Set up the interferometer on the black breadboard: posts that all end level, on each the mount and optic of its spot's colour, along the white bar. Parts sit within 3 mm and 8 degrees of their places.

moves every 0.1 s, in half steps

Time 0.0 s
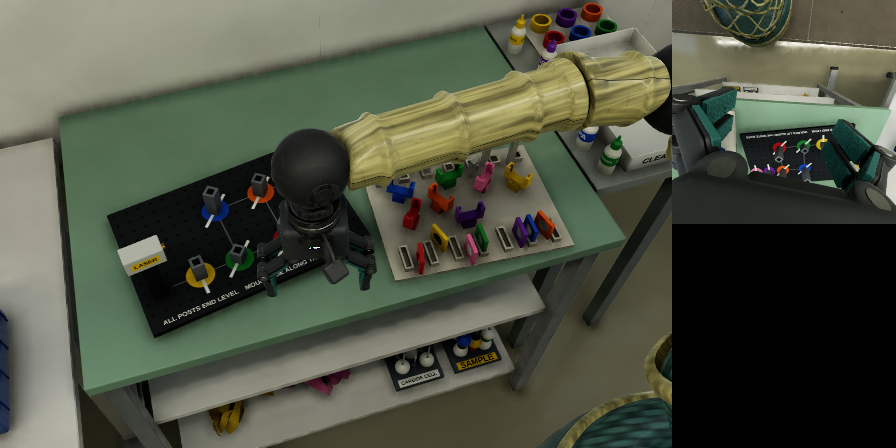C554 R489698368499600500400499493112e604647404

R498502500
B500500505
B500500516
B500500532
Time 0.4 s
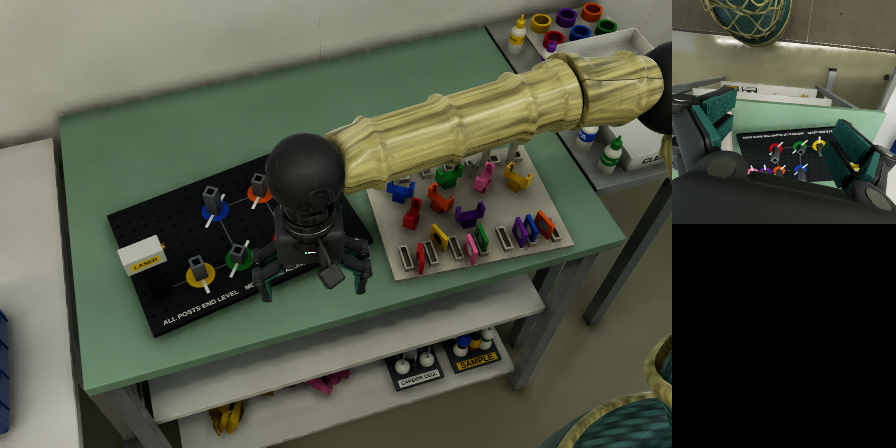C554 R488698366499600500400499491112e602647404

R494504499 B500500547
R494504497 B500500558
B500500565
B500500569
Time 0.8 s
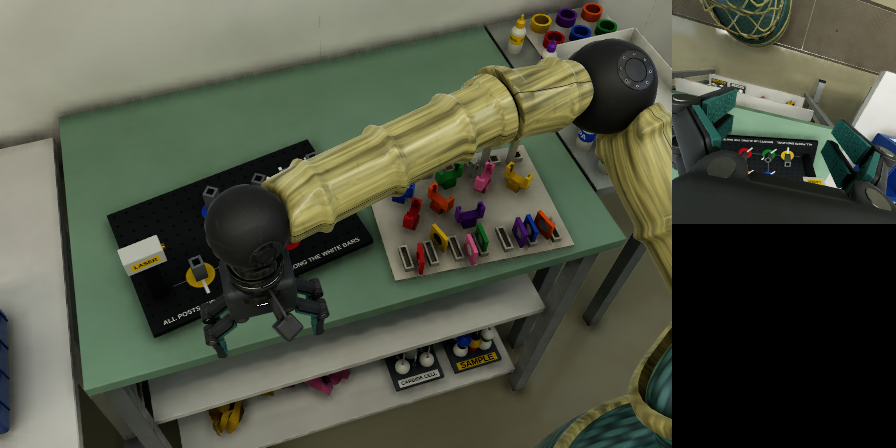C554 R472698346499600499404499473112e580647405

B500500570
B500500565
B500500557
B500500544
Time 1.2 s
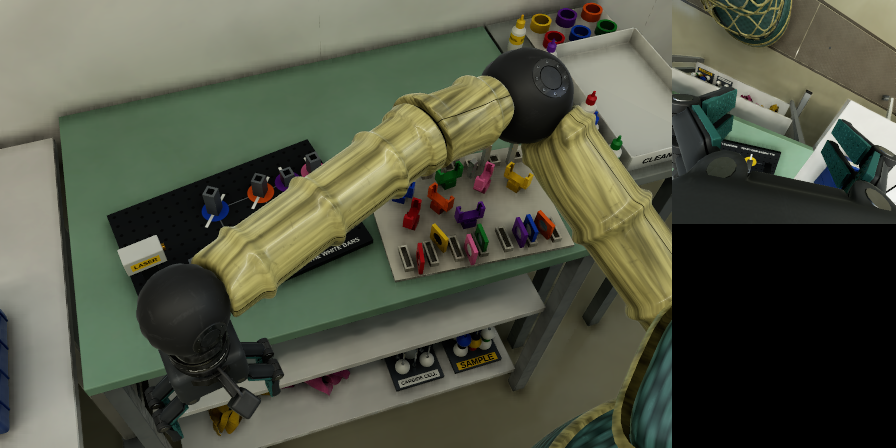C554 R460698323500600500411500455112e555647401

B500500530
R502502502 B500500514
R504502504
hold
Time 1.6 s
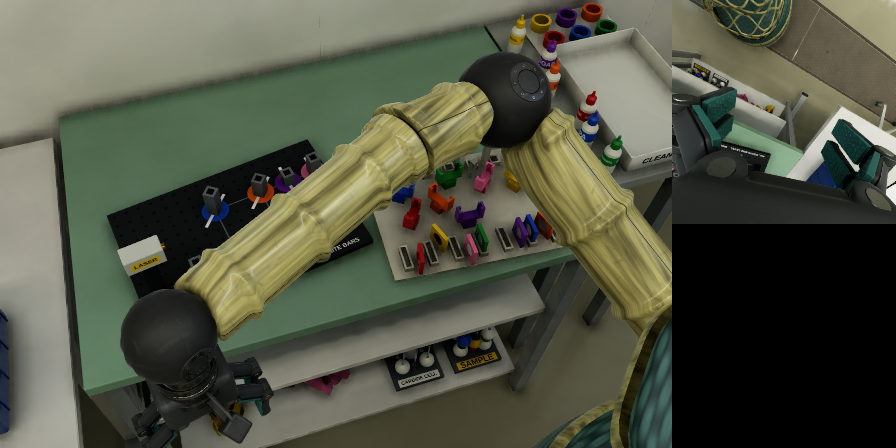C554 R458698319500600500412499452112e548647400

hold
hold
R507502513500504500500
R515500530500508500460
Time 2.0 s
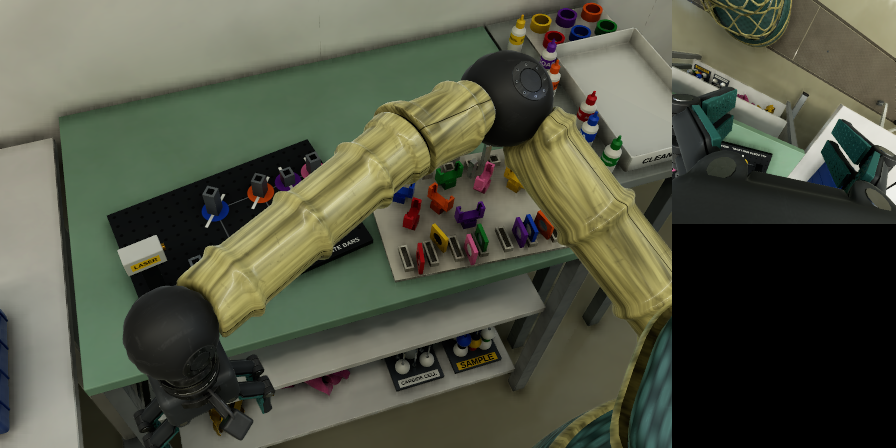C554 R459698320500600500411500454112e549647400

R525500553500516500460
R535502572500522500460
R541502589500528500460
R544500597500530500460
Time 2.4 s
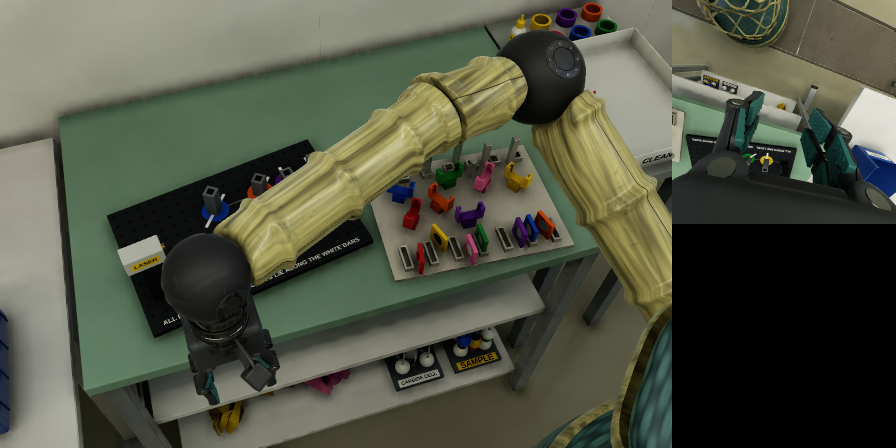C554 R466698337499600500405499470057e560647409

R546500599500532500464
R546502599500530500500
R546502601500530500500
R546500601500532498500
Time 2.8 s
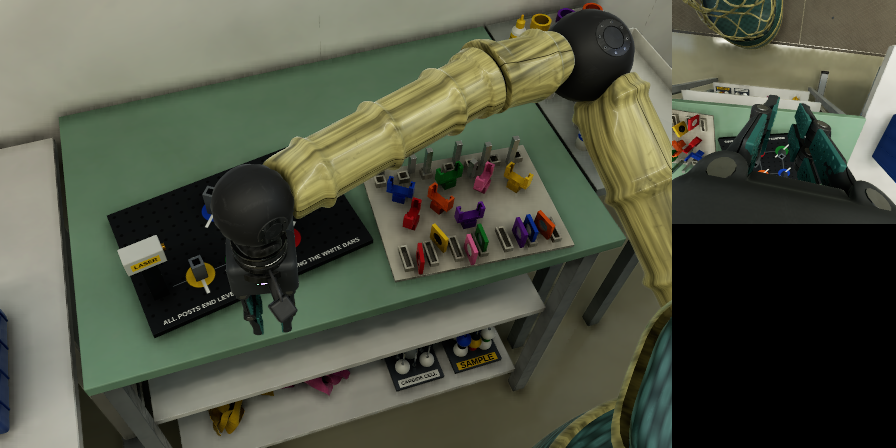C554 R475698359499600499400499493024e578647420

R546500599500532498500
R546502599502532500500
R546506599502530500500
R546508601500532500500
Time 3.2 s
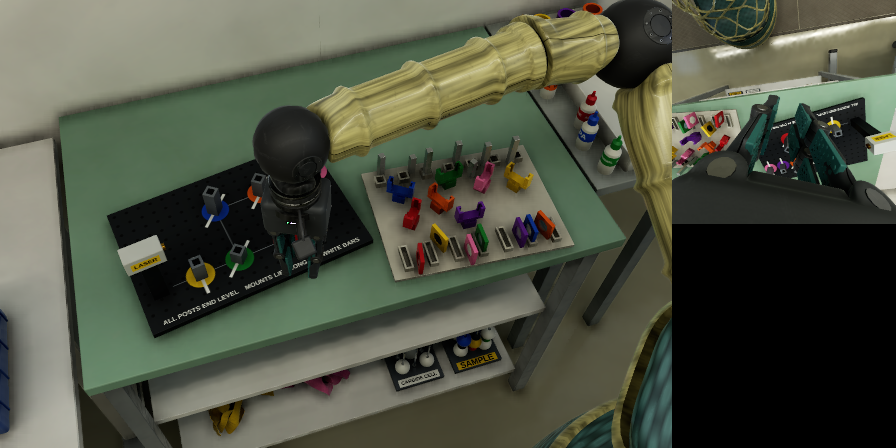C554 R485699380499600500401499517024e595648426

R544516597500530498500
R544524597500530498500
R542532595500530500500
R543538593502530500500
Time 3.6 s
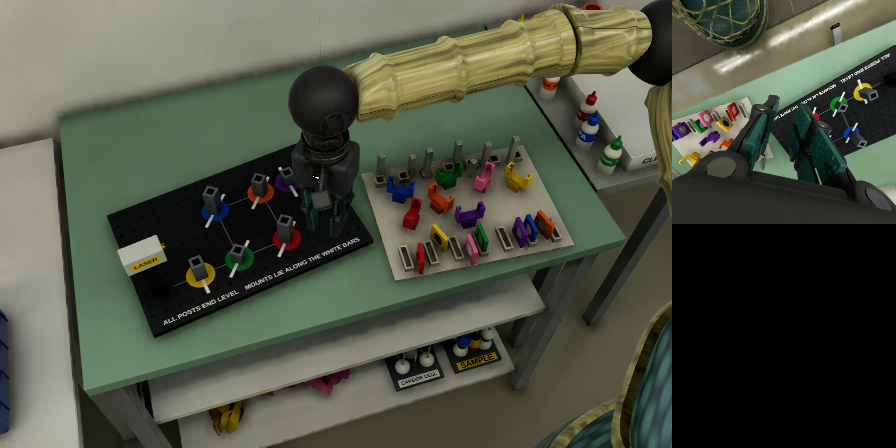C554 R494704401499600499408500539024e610652431

R541546591502528500500e554530520
R541550589500528500500
R541554589500528500500
R539554587500526500500
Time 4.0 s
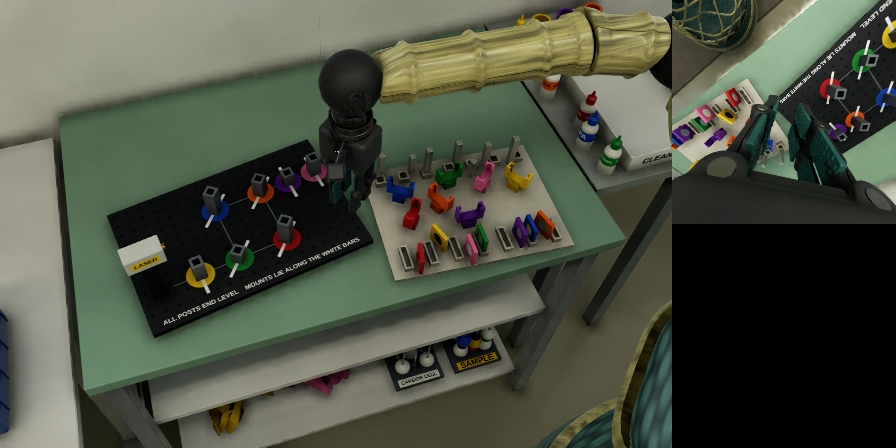C554 R501713418499600499417500556024e621659436

R537554586502526500500
R537554588502528498500
R539554589500528498500
R541554589500528500500
